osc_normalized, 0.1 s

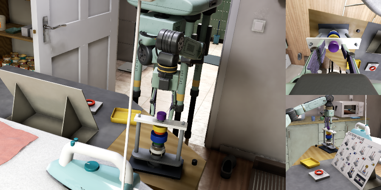R 749 327 228, 0 0 -100, 30 -95 0, 48. Camera 1670 732 760, -80 -42 -43, -50 86 8

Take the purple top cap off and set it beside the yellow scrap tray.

[0.002, -0.001, -0.007, 0.000, 0.000, 0.000, 0.19]
